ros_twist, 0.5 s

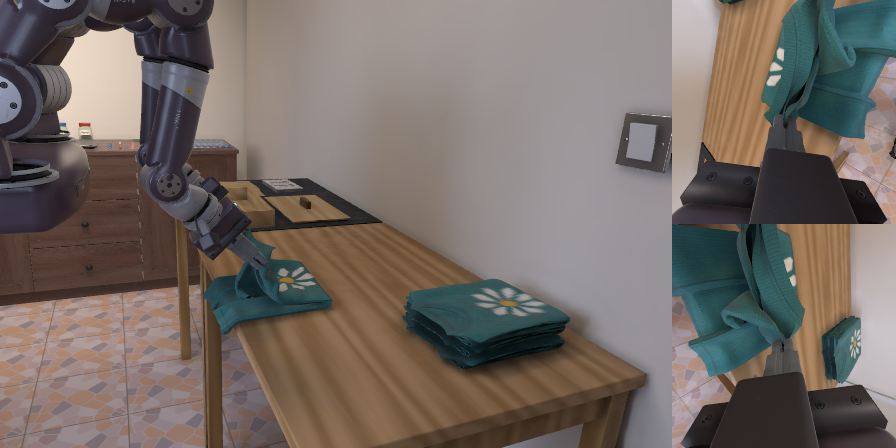R 428 -137 108, 71 10 -70, 71 -3 71, 3. L 427 27 110, 67 -24 -70, -74 -10 -67, 4. Base. Camera 208 -993 437, 39 88 -28, 92 -39 5

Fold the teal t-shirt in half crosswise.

right_twist: {linear: {x: -0.054, y: -0.016, z: -0.055}, angular: {x: 0.01, y: -0.17, z: -0.01}}
right_gripper: {position: 0.000}
left_twist: {linear: {x: -0.052, y: -0.014, z: -0.058}, angular: {x: -0.06, y: -0.16, z: 0.00}}
left_gripper: {position: 0.000}
cmd_vel: {linear: {x: 0.000, y: 0.000}, angular: {z: 0.000}}
